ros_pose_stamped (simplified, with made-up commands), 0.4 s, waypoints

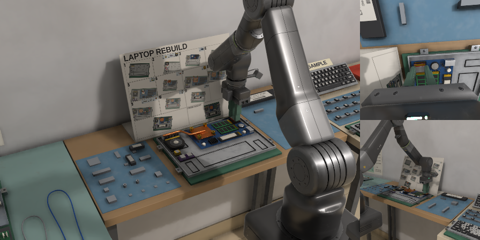R 585 -114 39, -1 -1 -100, -100 -3 1, 23. Base. Camera -507 653 835, 76 -38 -52, -45 -89 -1
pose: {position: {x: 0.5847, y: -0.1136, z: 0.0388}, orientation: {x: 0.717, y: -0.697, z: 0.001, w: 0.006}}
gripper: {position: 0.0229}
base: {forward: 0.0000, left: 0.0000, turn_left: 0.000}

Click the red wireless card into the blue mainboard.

pose: {position: {x: 0.5841, y: -0.1142, z: 0.0310}, orientation: {x: 0.711, y: -0.703, z: 0.006, w: 0.006}}
gripper: {position: 0.0000}
base: {forward: -0.0001, left: 0.0000, turn_left: 0.000}
